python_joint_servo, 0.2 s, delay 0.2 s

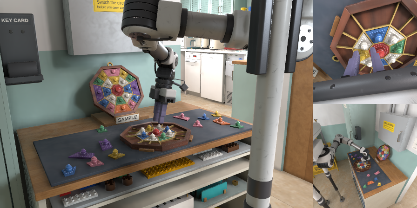R joints -80 101 108 118 97 78 38, 615 222 63, -5 20 -98, -97 -24 0, 25. Torso joints 653. Base. Camera -309 513 365, 93 -29 -24, -30 -95 -3
arm.servo_j([-1.404, 1.758, 1.887, 2.061, 1.687, 1.367, 0.663])
arm.gripper.move(0.025)
torso.move(0.653)
base.move(0.000, 0.000, 0.000)

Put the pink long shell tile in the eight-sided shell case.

arm.servo_j([-1.289, 1.744, 1.824, 1.985, 1.588, 1.405, 0.509])
